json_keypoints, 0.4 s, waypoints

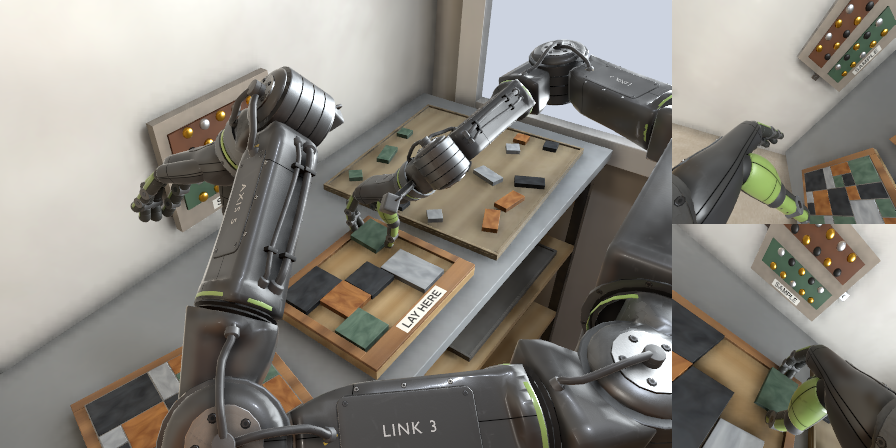R 504 -85 40, 10 -1 -100, 99 -5 10, 55, tips 15 10 125, 24 80 125, 6 79 125, -10 42 56, -22 41 51. L 513 260 274, 14 30 -94, -99 0 -15, 96, tips 15 12 123, 21 -106 124, 4 -106 125, -13 -107 122, -28 -104 102. Base. Camera 45 570 701, 50 -60 -63, -80 -60 -5
{"right": {"points": [491.9, -82.9, 159.0, 466.5, -82.6, 35.9, 540.6, -86.5, 43.2], "thumb": [15.1, 9.9, 124.6], "index": [23.8, 79.5, 125.5], "middle": [6.5, 79.4, 125.4], "ring": [-10.0, 42.3, 56.1], "little": [-21.8, 41.5, 51.0]}, "left": {"points": [496.2, 224.2, 387.7, 455.8, 259.9, 265.8, 570.5, 260.2, 283.1], "thumb": [15.1, 12.0, 123.1], "index": [21.1, -105.6, 124.2], "middle": [4.0, -106.2, 125.3], "ring": [-12.5, -106.9, 121.5], "little": [-28.1, -104.4, 102.2]}, "base": [0.0, 0.0, 0.000]}

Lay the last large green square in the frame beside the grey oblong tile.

{"right": {"points": [491.4, -84.6, 164.7, 457.3, -82.8, 40.6, 549.6, -87.9, 49.9], "thumb": [15.0, 1.8, 124.6], "index": [24.0, 90.3, 125.9], "middle": [6.5, 90.1, 125.6], "ring": [-10.0, 40.4, 58.6], "little": [-20.8, 40.2, 52.1]}, "left": {"points": [496.5, 224.4, 387.9, 456.0, 259.6, 265.9, 570.7, 259.9, 283.0]}, "base": [0.1, 0.1, 0.000]}
